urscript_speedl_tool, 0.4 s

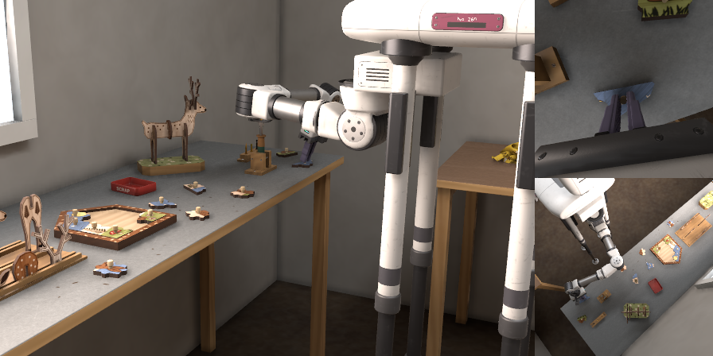R 128 508 2209, -28 94 20, 58 0 82, 11. Base. Camera 1385, 0 25 97, 100 -1 0

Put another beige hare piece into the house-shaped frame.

speedl(in_tool([0.006, 0.000, -0.016, 0.00, 0.00, 0.00]), a=5)
rq_move(254)
set_base([0.000, 0.000, 0.000])
